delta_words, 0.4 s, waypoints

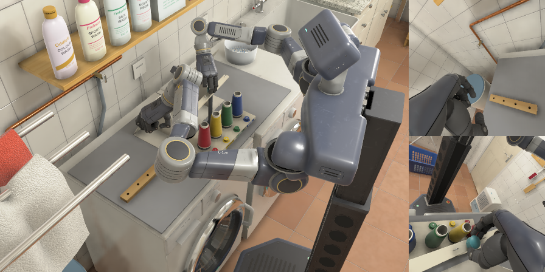R 26 1001 1307, 1 100 -1, 24 -1 -97, 23, tips 15 29 124, 24 66 126, 6 67 125, -10 41 66, -21 39 60. L -162 929 984, 0 100 0, 99 0 16, 18, tips 17 -24 107, 17 -70 108, 6 -43 74, -10 -40 66, -21 -39 60. Base. Camera 1229, 0 70 72, 100 0 0

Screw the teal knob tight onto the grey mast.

R right 1 down 1 near 1 cw 30 close 17t501511497i499492498m499492497r500500495l501501496 L right 0 open 1t500500500i500499499m500500499r500500499l500500500 B500500500
